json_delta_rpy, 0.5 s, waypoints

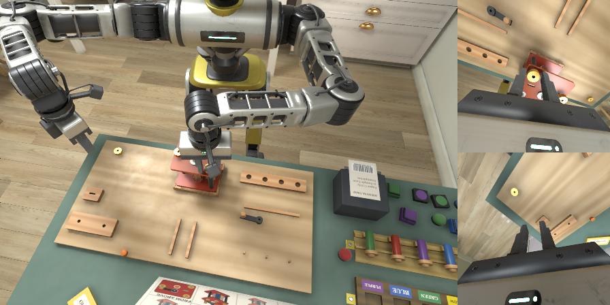R 402 -322 185, 0 0 -100, 64 77 0, 24. L 430 -13 152, 0 0 -100, 7 -100 0, 31. Base. Camera 758 60 742, -53 -4 -84, -7 100 0

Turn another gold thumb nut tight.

{"right": {"position": {"x": -0.2, "y": -0.1, "z": -0.5}}, "left": {"position": {"x": -0.1, "y": 0.0, "z": -0.8}, "rotation": {"roll": -0.1, "pitch": 0.0, "yaw": 60.3}}, "base": {"forward": -0.1, "left": 0.0, "turn_left": 0.0}}
